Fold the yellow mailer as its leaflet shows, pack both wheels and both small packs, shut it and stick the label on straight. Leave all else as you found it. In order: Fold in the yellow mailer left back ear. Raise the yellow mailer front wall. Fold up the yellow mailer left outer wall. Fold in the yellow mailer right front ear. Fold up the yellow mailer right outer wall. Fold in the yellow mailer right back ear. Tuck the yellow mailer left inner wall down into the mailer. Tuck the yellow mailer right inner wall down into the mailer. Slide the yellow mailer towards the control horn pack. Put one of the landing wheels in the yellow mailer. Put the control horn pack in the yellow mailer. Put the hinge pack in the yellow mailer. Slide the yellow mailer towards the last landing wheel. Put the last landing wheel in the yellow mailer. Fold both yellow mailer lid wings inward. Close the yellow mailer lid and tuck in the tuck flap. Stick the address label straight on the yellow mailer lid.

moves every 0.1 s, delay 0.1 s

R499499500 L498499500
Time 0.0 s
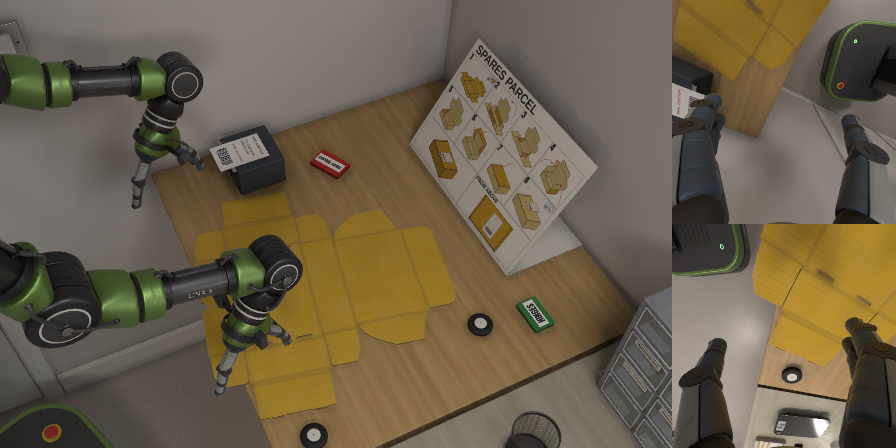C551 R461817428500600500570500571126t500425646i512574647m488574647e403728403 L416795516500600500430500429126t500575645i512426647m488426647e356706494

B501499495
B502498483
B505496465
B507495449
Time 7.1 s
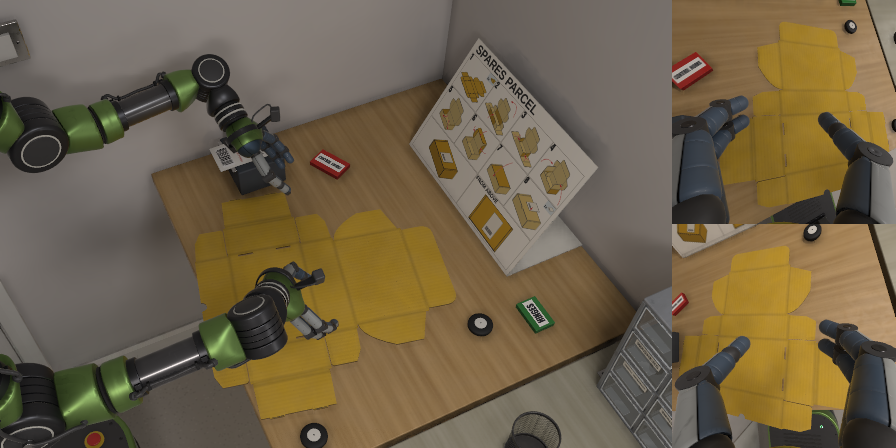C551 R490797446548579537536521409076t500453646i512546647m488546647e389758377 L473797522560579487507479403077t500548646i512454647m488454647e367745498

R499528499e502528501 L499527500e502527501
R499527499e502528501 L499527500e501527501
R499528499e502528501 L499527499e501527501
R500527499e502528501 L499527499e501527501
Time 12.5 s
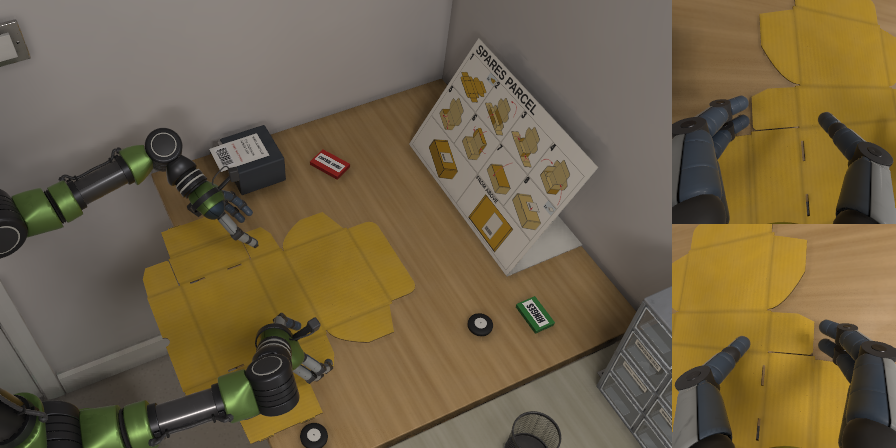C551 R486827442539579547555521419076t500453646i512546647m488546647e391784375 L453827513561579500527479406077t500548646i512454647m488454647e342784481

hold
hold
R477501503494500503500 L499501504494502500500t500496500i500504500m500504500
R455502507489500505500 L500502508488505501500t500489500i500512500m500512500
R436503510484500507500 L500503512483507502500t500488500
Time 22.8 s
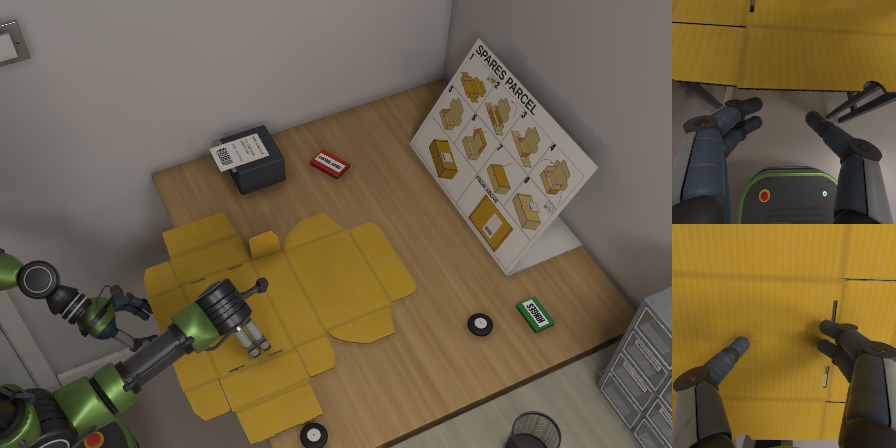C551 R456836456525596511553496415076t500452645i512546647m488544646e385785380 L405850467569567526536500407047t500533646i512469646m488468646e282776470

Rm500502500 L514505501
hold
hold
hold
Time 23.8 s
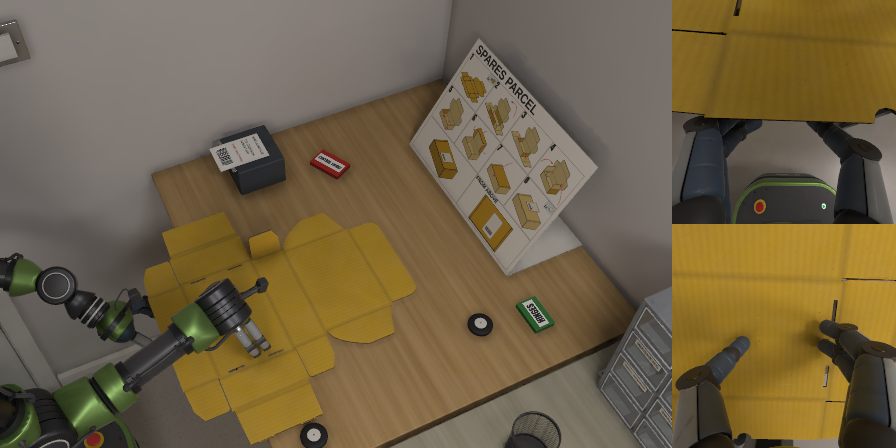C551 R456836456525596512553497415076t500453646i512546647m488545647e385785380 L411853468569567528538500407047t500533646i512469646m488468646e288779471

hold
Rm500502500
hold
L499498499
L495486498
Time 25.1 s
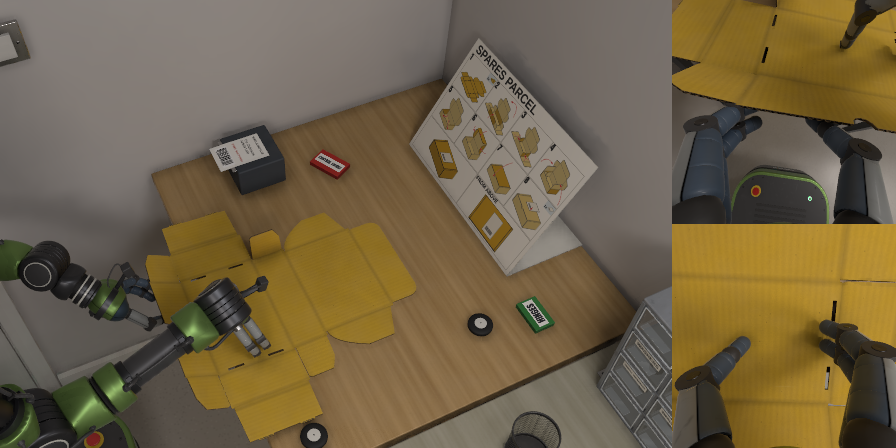C551 R456835456525596512553497415076t500453645i512546647m488547646e385785380 L412833470562571535551497414048t500533646i512468647m488468646e284777474

Rm500501501 L542481505488495508500
Rm500500501 L546492511487500507500
Rt500498501m500498501 L544501515488503506500t500505501
L531505512491503505500
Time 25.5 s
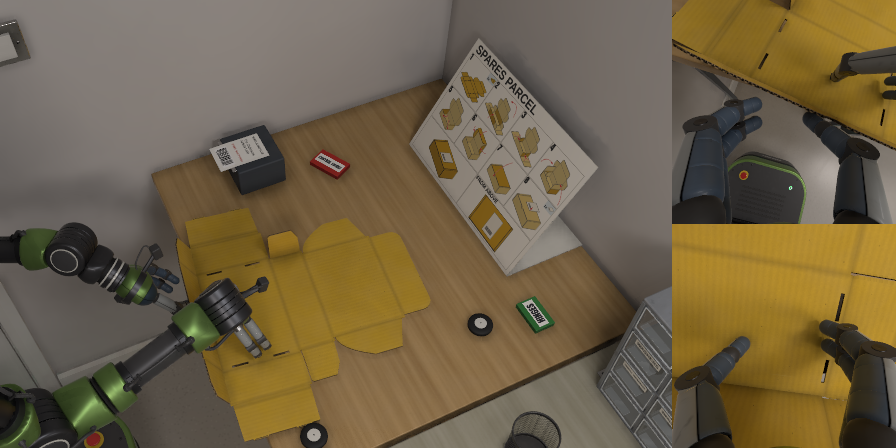C551 R456836456525596512553497415078t500453645i512546647m488549647e385785380 L423827471552580531560492421045t500530645i512468647m488468646e298782470

Rt500501500i500499500m500499500 L516504507t500502500
Rt500508500i500495500m500496500 Lt500500499
Rt500516498i500489499m500489499 L501501501t500499500m500502500
Rt500523496i500483498m500482499 Lm500503500
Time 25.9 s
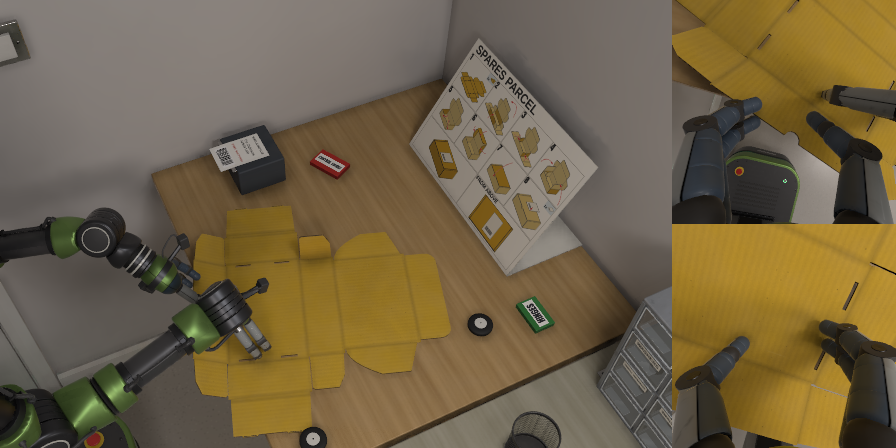C551 R456836456525596512553497415077t500453646i512545647m488549647e384785380 L431828474549584524559489420049t500534645i512468647m488466647e308785468

Rt500512498i500491499m500486499
Rt500490501i500507500m500500501 Lm500503500
Rt500481502i500514501m500508501 L500500499
Rm500511501 Lm500504500
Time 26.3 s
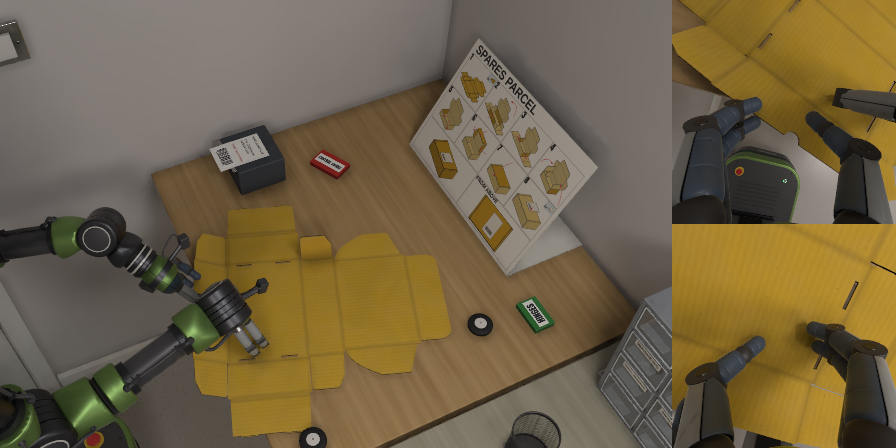C551 R456836456525596511553496415051t500468644i512534646m488538646e384785380 L431828474549584524559489420049t500533646i512468647m488466647e308785468

Rm500511500
Rm500509500 L493499496502500498500
Rt500498500m500507500 L475496487507498496500m500503500
L457496483512497493500m500501500
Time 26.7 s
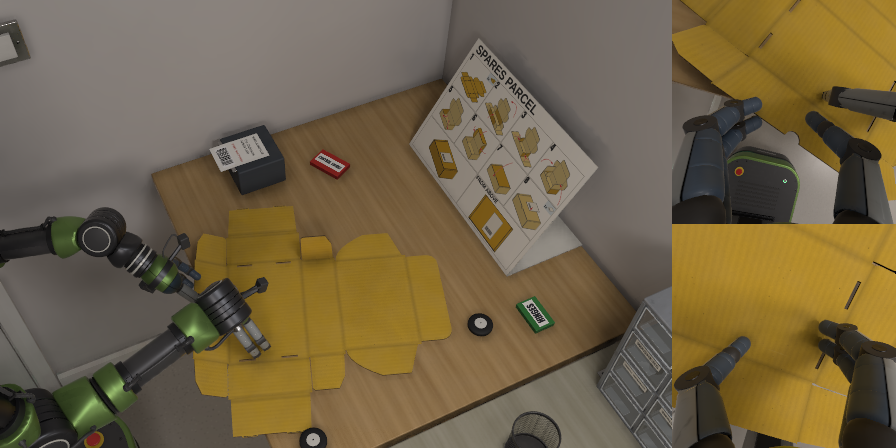C551 R456836456525596511553496415076t500453645i512546647m488547647e384785380 L431828474549584524559489420047t500533646i512468647m488469647e308785468

L447501490514500492500m500499500
Rm500503500 L448507504510504495500m500498500
Rt500499501 L459509519502508502500
Rm500501500 L471507527493510509500
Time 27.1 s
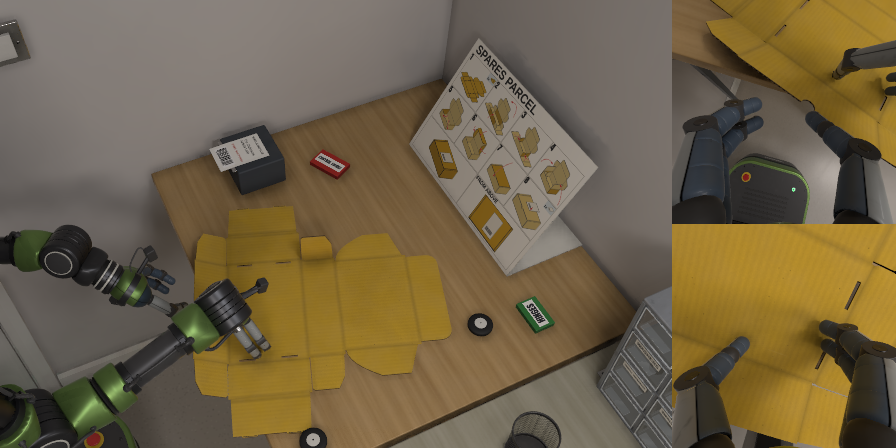C551 R456836456525596512553496415078t500452645i512546647m488549647e384785380 L417828471554577534559495419047t500533646i512468647m488469647e291780472

L480503529488512512500
Rm500497500 L484500530485513513500
Rm500496500 L484499531484514514500
Rm500496500 L483501533485515513500
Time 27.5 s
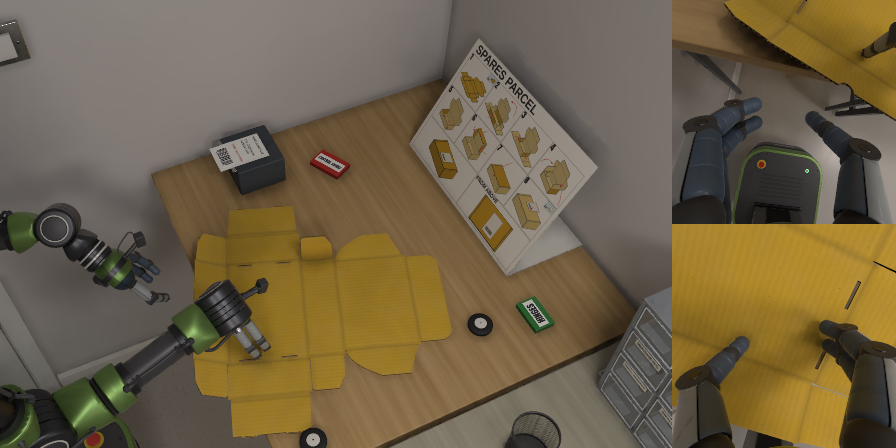C551 R456836456525596512553497415079t500452646i512546647m488550646e384785380 L409830480549585521549493413047t500533646i512468647m488469647e290779460

Rm500496500 L484505536486517509500
Rm500496500 L487510539488518503500
Rt500500499 L491514539490518495500
L500511537493515491500
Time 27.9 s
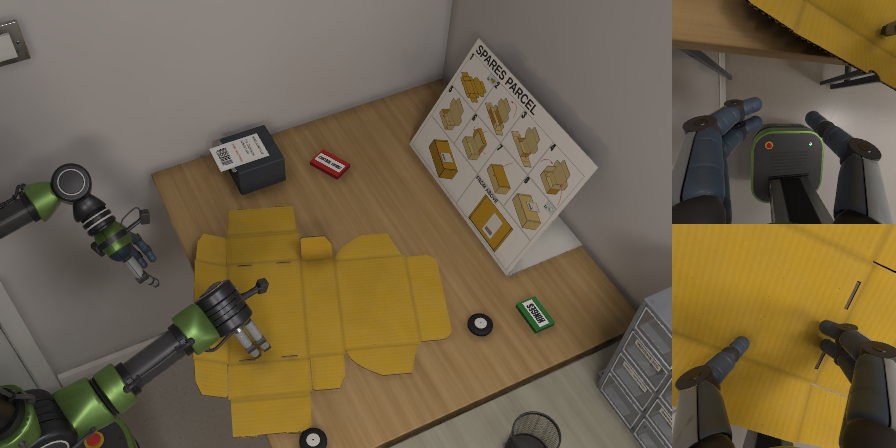C551 R456836456525596512553497415077t500452646i512546647m488547646e384785380 L404832490542591499535483408047t500533646i512468647m488468647e306783455

L513500532496510492500
Rt500501500m500497501 L526489524
L536481513
L540481500
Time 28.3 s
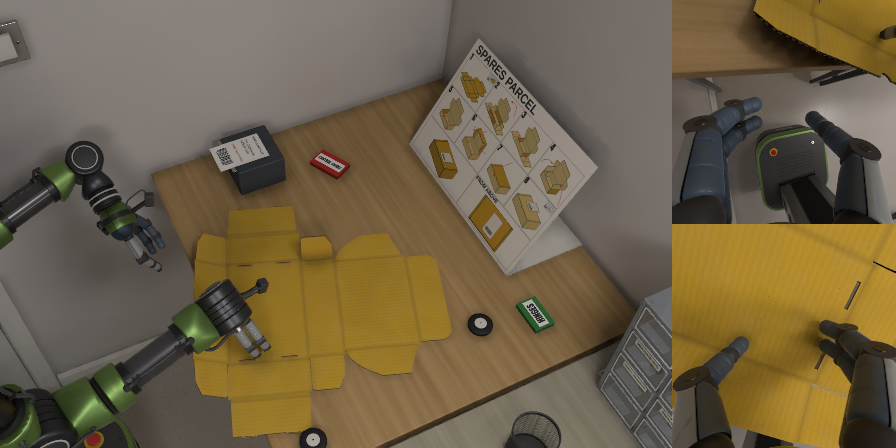C551 R456836456525596512553496415077t500452645i512546647m488547646e384785380 L406833501549586487520474405048t500533646i512468647m488468647e317786461

L540483486
Rt500501500 L535488474
L527494464
L518498464
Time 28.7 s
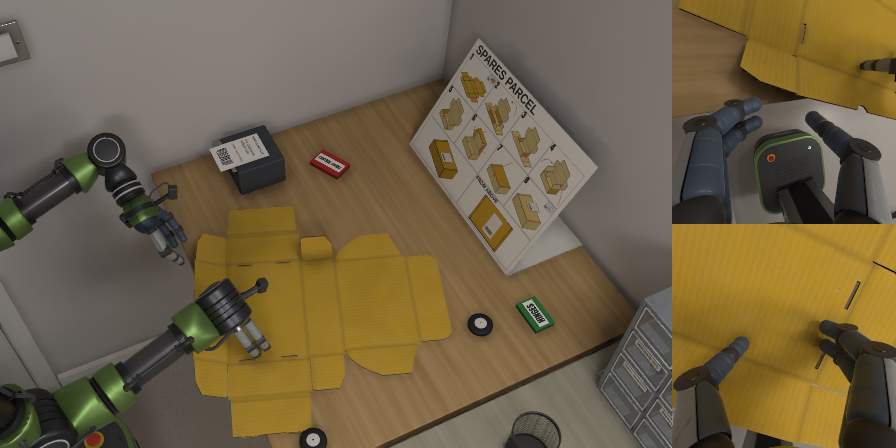C551 R456836456525596511553496415077t500452645i512546647m488547647e384785380 L420827497548587487520475405048t500533646i512468647m488468647e322786468

L509500474
hold
Rt500502501
Rm500497500
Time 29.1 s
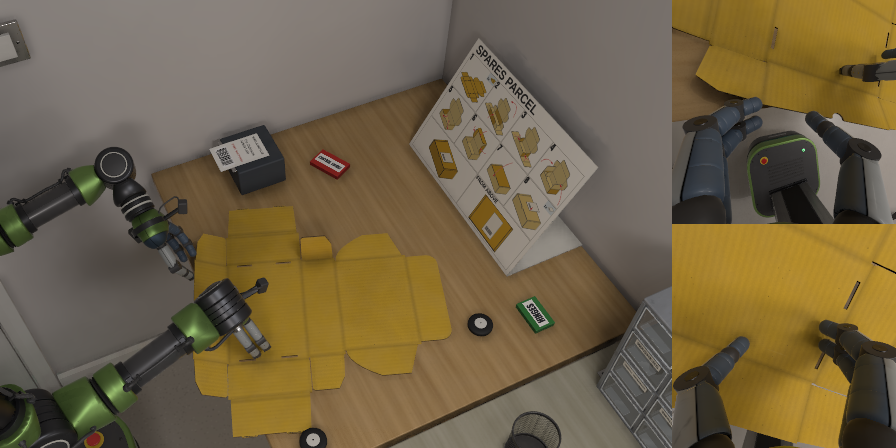C551 R456836456525596511553496415077t500452645i512546647m488546647e384785380 L424827490548587487520475405048t500533646i512468647m488468647e321786467

hold
R499501499 L499498500
R503489494501501499500 L503485505500500499500
R508473489502502498500t500501500 L509469511501501498500
R516467483505505497500m500499500 L523467519501503495500
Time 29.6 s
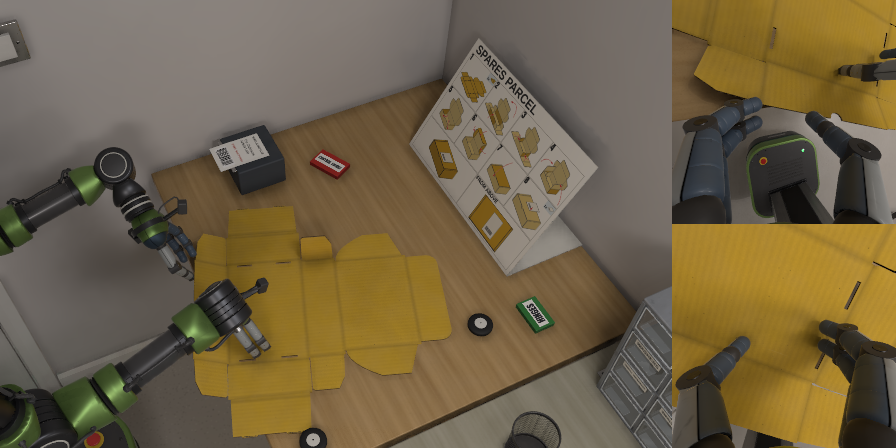C551 R457835455525596512553497415074t500454646i512546647m488544647e384785380 L424825490549586487520475405048t500533646i512468647m488468647e322786468

R523472478508507495500t500499500m500502500 L538478523502505493500
R527483475511510494500 L550493525503507491500
R529489475512511492500 L558501526503507489500
R529492474512512492500 L560503526503507488500
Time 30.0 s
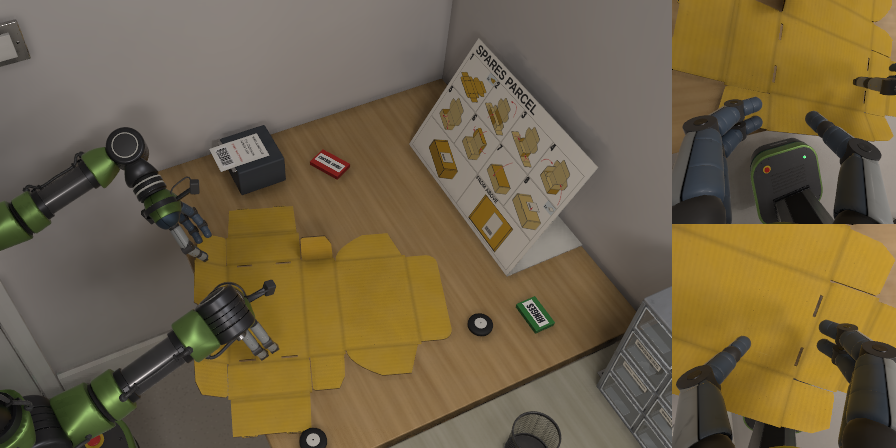C551 R463827450530594517547501412075t500453646i512546647m488545647e383785377 L434819496553584486514475404048t500533646i512468647m488468647e330786473

R529492474512512492500 L560504526503507488500
R529493474512512492500 L559504526503507489500
R529493474512511492500 L559505526503507489500
R530495475512511492500 L559506526504507489500
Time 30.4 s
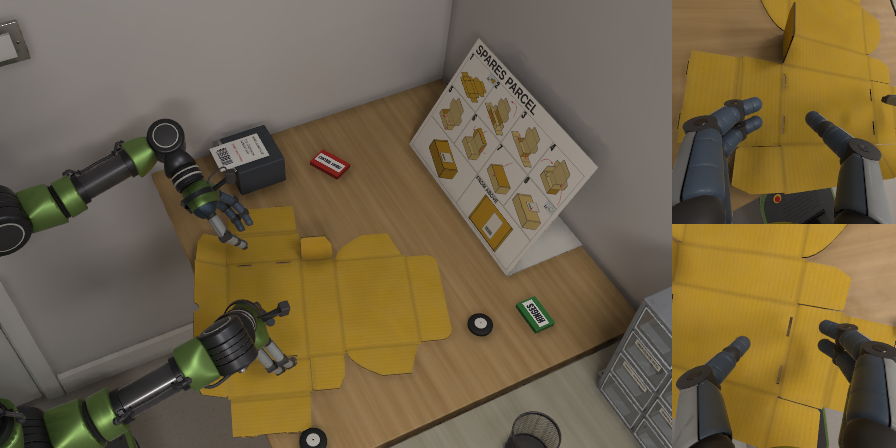C551 R472825442540588525536510407076t500453646i512546647m488546647e379786374 L453820505562577484503477403048t500533646i512468647m488468647e346783484

R530498476512511492500 L559509526504507489500
R531509482509509493500 L554518521503506491500
R532522488506506495500 L548528515
R527530495503503497500 L534533508
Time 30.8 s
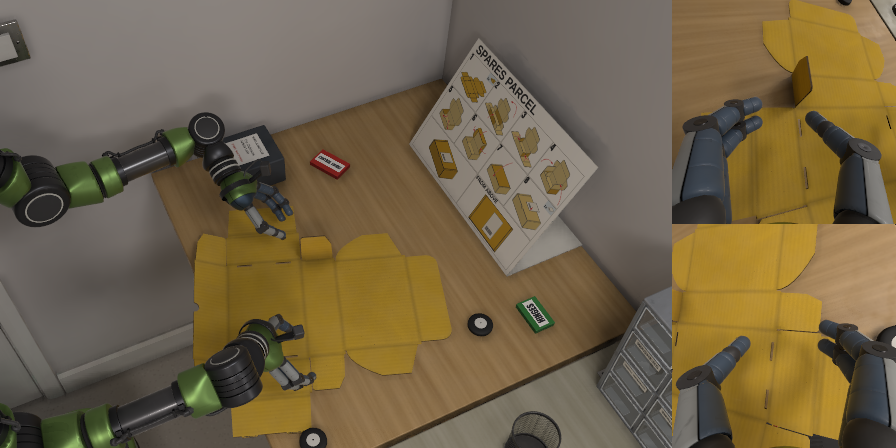C551 R482824435550581531526520406076t500453646i512546647m488546647e378786372 L473823513569570481493481402048t500533646i512468647m488468647e363774495

R518531498 L519531504501500499500
R508522499 L507523501
hold
R499504499
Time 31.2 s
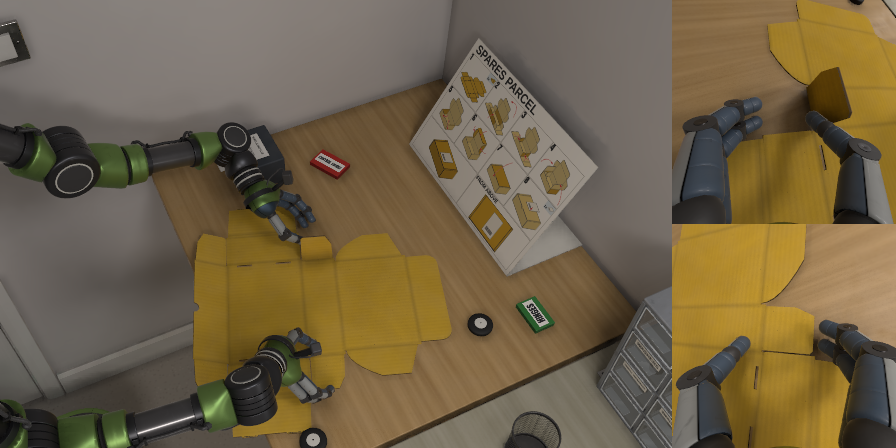C551 R490833434552579531524521405076t500453646i512546647m488546647e382785373 L482833515571568480491481402048t500533646i512468647m488468647e376764501

hold
Rm500502500
hold
R496502501m500503500 L497499498
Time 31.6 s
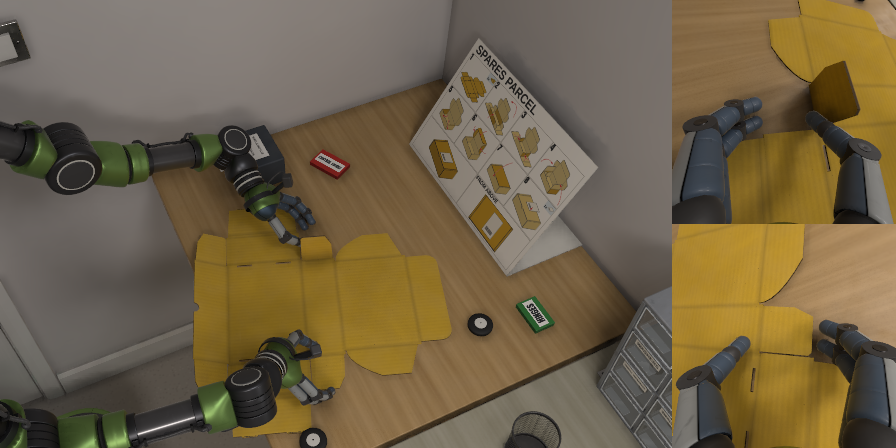C551 R490834433553579531524521405075t500453646i512546647m488545646e383785373 L482834515571568481491482402047t500533646i512468647m488469647e377763502

R489501503 L491499495
R482500504 L483498493
R480500505501497501500 L475498493500497500500
R483500505501494501500m500502501 L469498495500494500500
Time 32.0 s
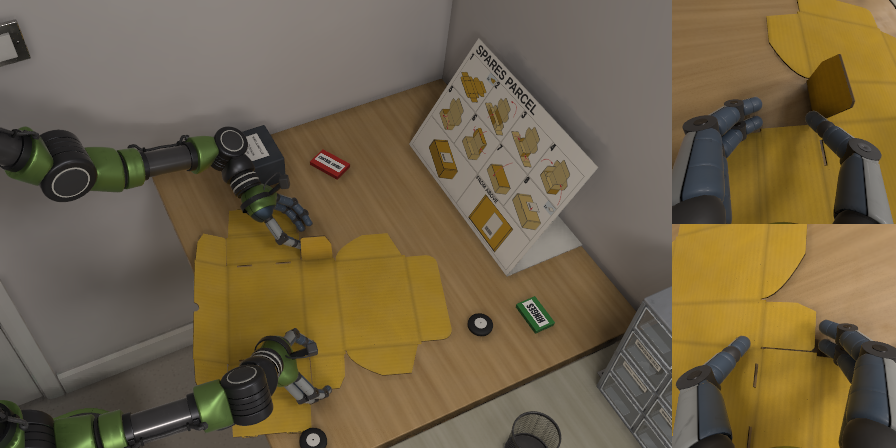C551 R488834434553579531524521405076t500453646i512546647m488546646e381786373 L479834514571568481491482402047t500533646i512468647m488469647e374766500

R489500506501491501500 L467498497500491500500
R493501505501490501500 L466499498499490500500
R494501505501489501500 L467500498499489500500
R495501506501489501500m500498500 L466500498499489499500
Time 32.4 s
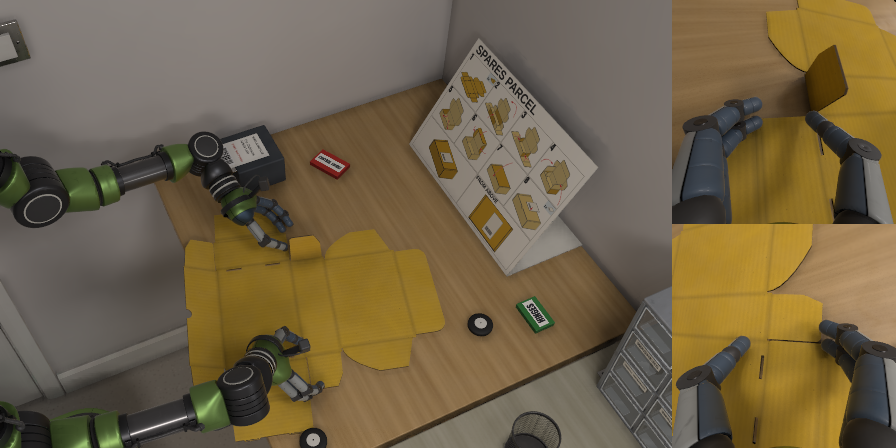C551 R484833436550579537534521408078t500453646i512546647m488550647e381786372 L468834513572568488501482402047t500533646i512468647m488468647e357778491

R495501507500489500500m500496500 L467500498500489499500
R495501507500489500500 L466500497500490499500
R494501507501489500500m500495501 L467500497500489500500
R493501507501489501500 L466500496500489500500
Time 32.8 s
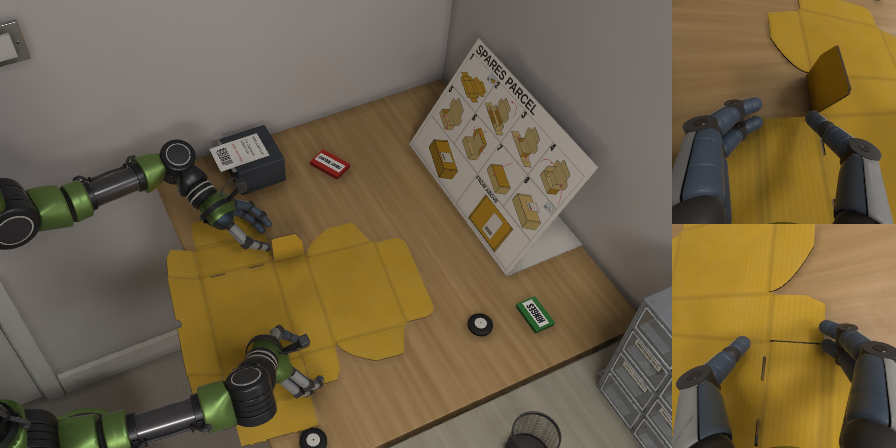C551 R483834438545579542545521413077t500453646i512546647m488548646e383785373 L457834513573568497513482403047t500533646i512468647m488469647e344783483

R493501507501489501500m500496501 L467499496500489500500
R494501507500490501500m500496500 L470500496500491500500
R495501505m500496500 L479500497500493500500
R500497503 L491496501
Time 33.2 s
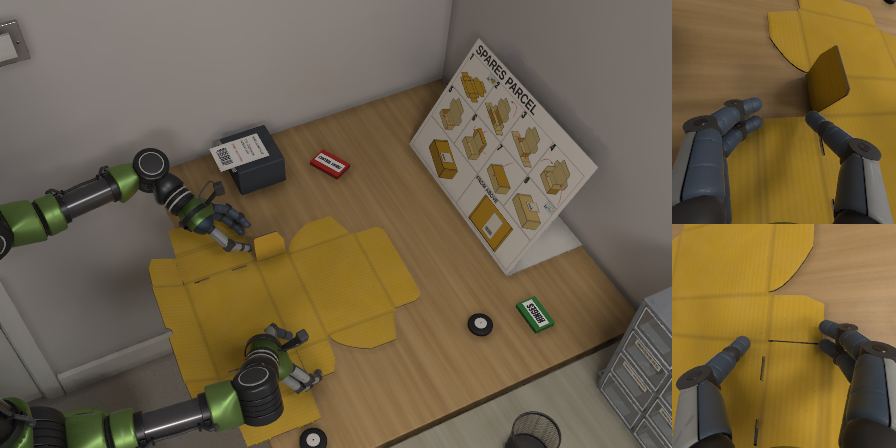C551 R481834440541579546553521418076t500453646i512546647m488546647e385785374 L449834512573568504522482404048t500533646i512468647m488468647e336785478

R509485502 L504484508
R517475502 L511474513
R516476501m500501500 L511477512
Rm500502500 L506486507
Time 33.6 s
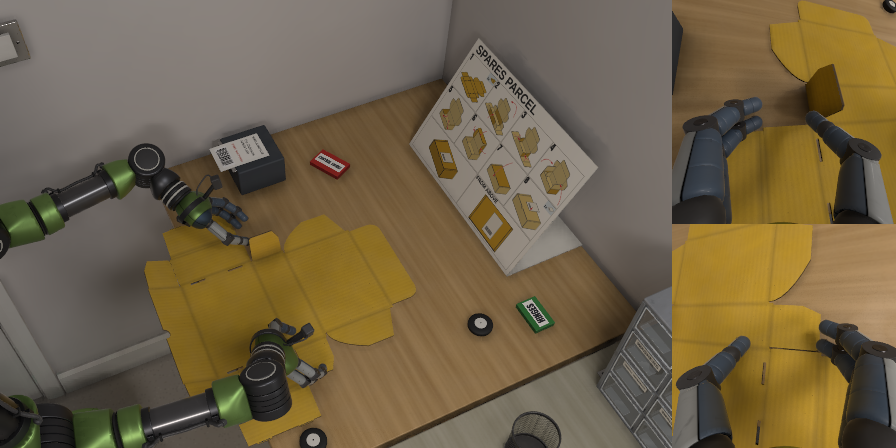C551 R484829441539579547554521419075t500453646i512546647m488544647e388784375 L449829514573568506525482405048t500533646i512468647m488468647e334786477

hold
Rm500502500
hold
L499499499
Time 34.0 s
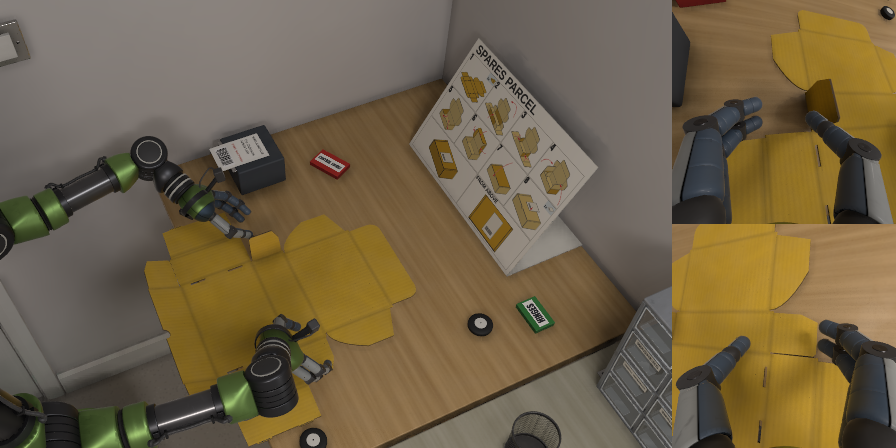C551 R486827441539579547554521419076t500453646i512546647m488546647e391784375 L450827516573568506525482405048t500533646i512468647m488468647e336785478

R489494496496502502500 L486495493501499501500
R475486491491505504500 L468488483503498503500
R463483491487506506500 L451483471504497504500
R459484495486505506500 L443482463505497504500
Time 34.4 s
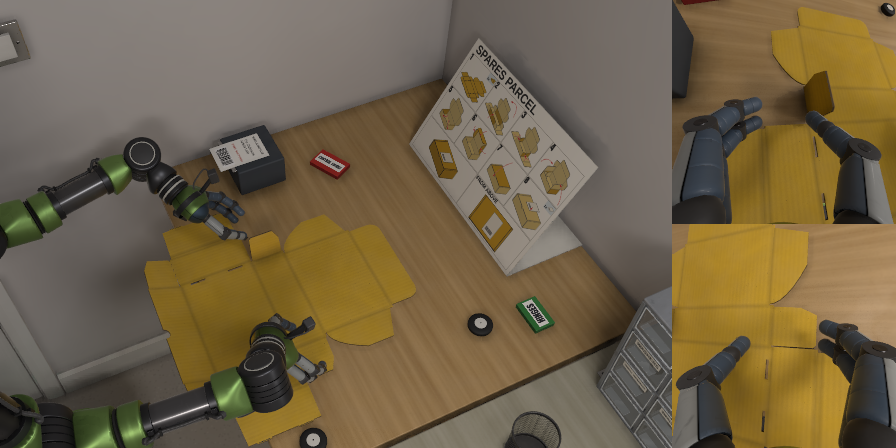C551 R482825440538582542552518416076t500453646i512546647m488546647e388784375 L446826513572569508526484405048t500533646i512468647m488468647e333786476

R462491503487503506500 L443484457505497503500
R468499512488501505500 L446488454505499501500
R472505519489499505500 L448490452505500500500
R474508522490498505500 L448492451505501499500
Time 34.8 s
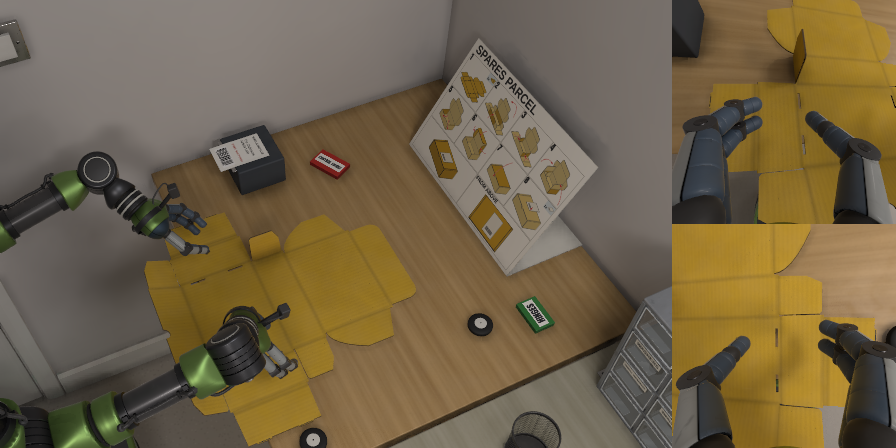C551 R470823441534590528548509413076t500453646i512546647m488546647e381786374 L428821500569571514529490405048t500533646i512468647m488468647e315785463

R474508523491497504500 L448491450506501499500
R474508523491497504500 L447491449506501499500
R473509523491497504500 L448494449505501499500
R474511522491498504500 L449499450505500499500
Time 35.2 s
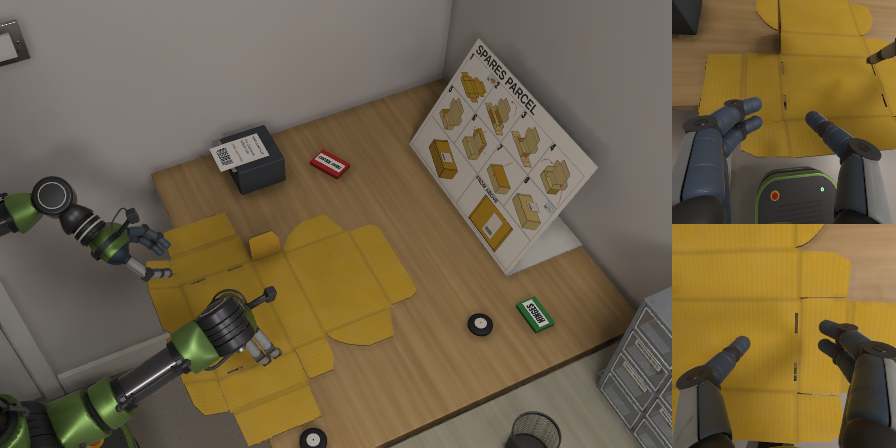C551 R462826448529594519550502413076t500453646i512546647m488546647e382785376 L411818484570569518528496404048t500533646i512468647m488468647e293779453

R479515518493498504500 L459514457
R486518513 L472530467503499499500
R493520507498499501500 L485544477
R497521503 L494550483501498500500
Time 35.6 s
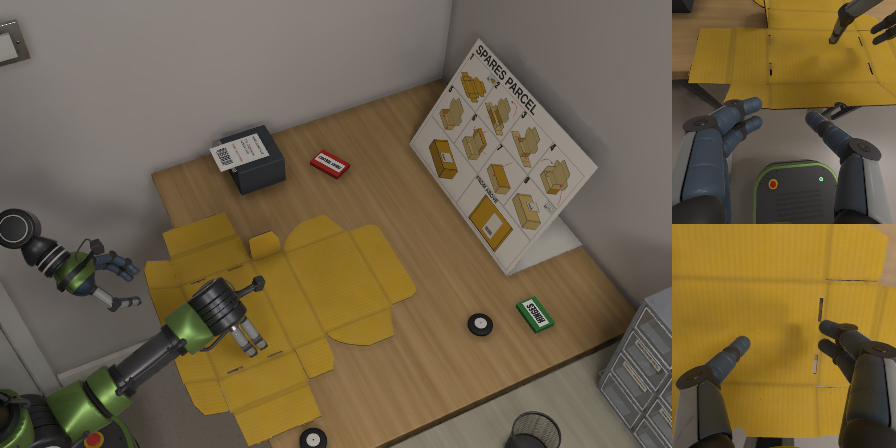C551 R455831453526596512552497414076t500453646i512546647m488546647e383785379 L399825470570568521529500404048t500533646i512468647m488468647e271769460

R499520500 L502549488500497500500
R499518499 L510543491500497499500
R499514499 L516533495500497499500
R500511499500500500500 L519522498500497499500
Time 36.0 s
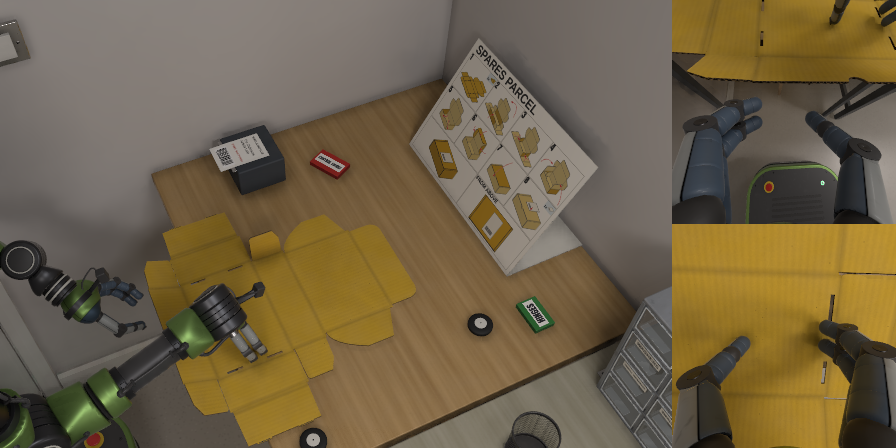C551 R455836454526596512552497415076t500453646i512546647m488546646e382785378 L401839467570567524532500405048t500533646i512468647m488468647e275772468

R500513499t500499499 L521515500500496499500
R500515499 L522511502
Rm500499501 L518508502500497500500
hold
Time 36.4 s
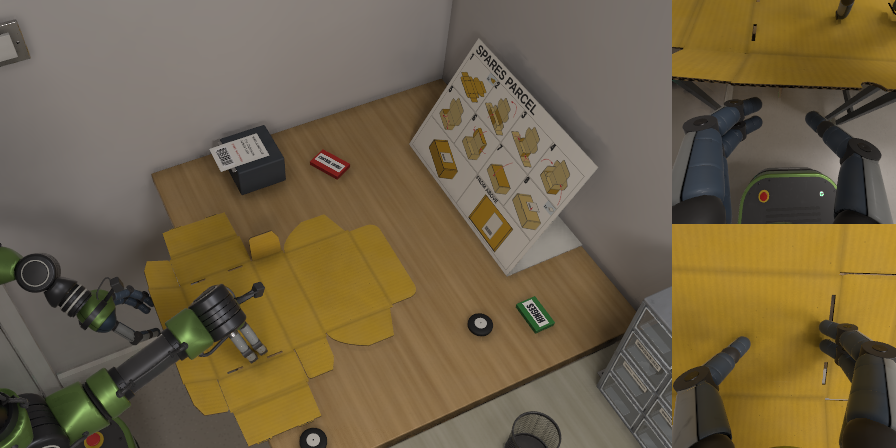C551 R455837454526596512552497414076t500453645i512546647m488547645e383785379 L406843467570567526535499406048t500533646i512468647m488468647e280775470

Rt500498501
R500514498m500498502 L502501500500500500500
hold
hold
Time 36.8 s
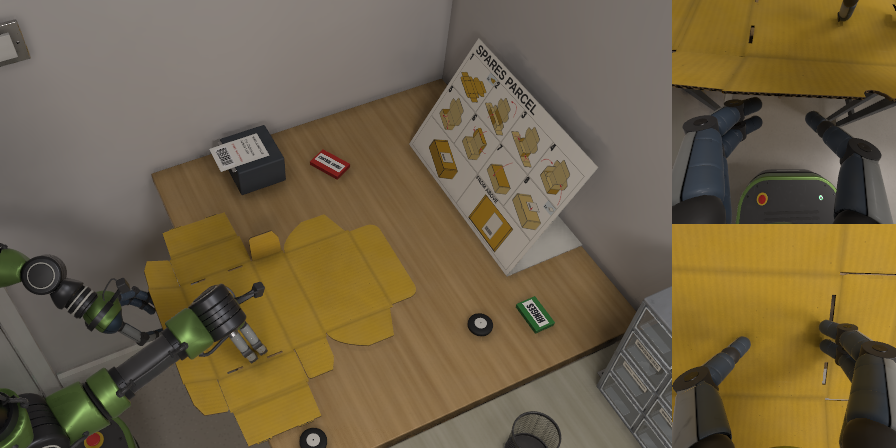C551 R455837454526596512552497415076t500453645i512546647m488547645e383785379 L408844467570567527536499407048t500533646i512468647m488468647e283776470

Rt500498502m500498503
L502496501500499500500
L503483504500495501500
Rt500497501m500498502 L506470506499491501500
L511462509497485503500
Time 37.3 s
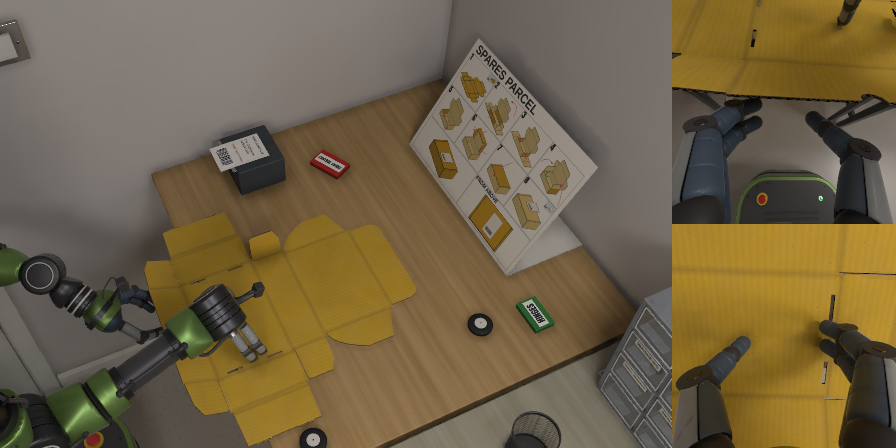C551 R455836454526596512552497415076t500453646i512546647m488547646e383785379 L408841468569567528538500408048t500533646i512468647m488468647e282776471

Rm500498502 L518462508494482505500
L527466504492481506500
Rt500497500m500497502 L535472501490484507500
L541479502489491508500
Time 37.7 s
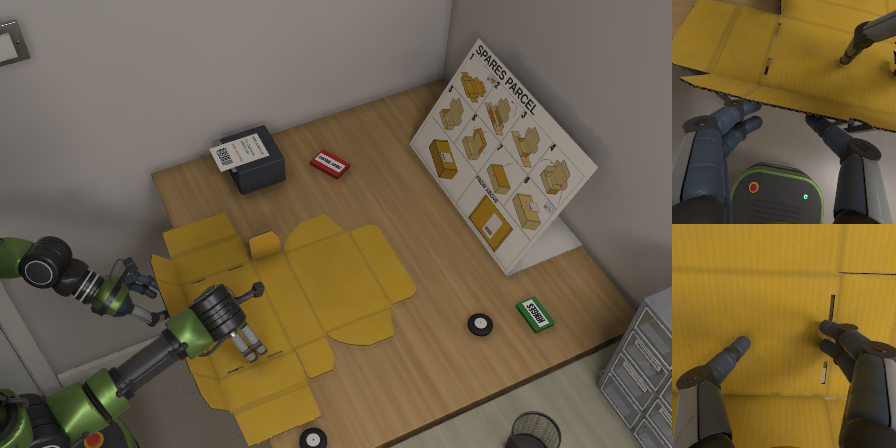C551 R455836454526596512552497414076t500453646i512546646m488547647e383785379 L413830470560572535554496416048t500533646i512467647m488468647e285777473

L544486506488497508500t500501500
Rt500497500 L546496512487502507500t500504500
L542504515488503506500t500505500
Rt500497500 L530506512492503504500
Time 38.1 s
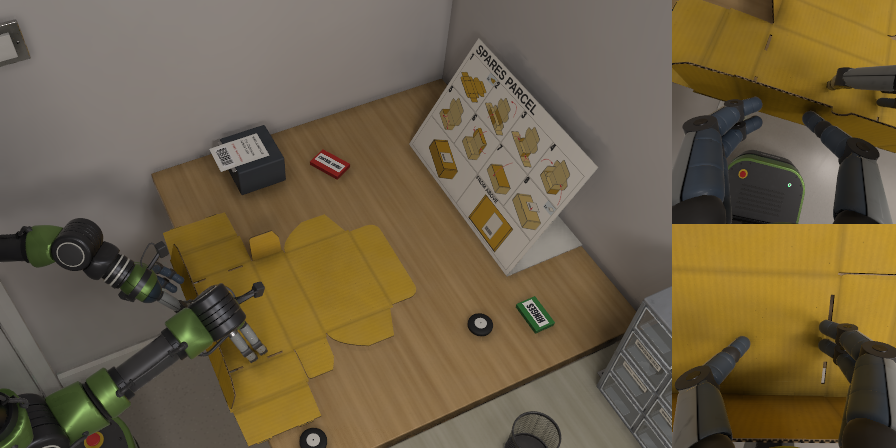C551 R455836454526596512552496414076t500453646i512546647m488546647e383785379 L425827471551581528558491419044t500530645i512468647m488468647e299783470

Rm500498502 Lt500505501
L507503503t500504501
hold
hold
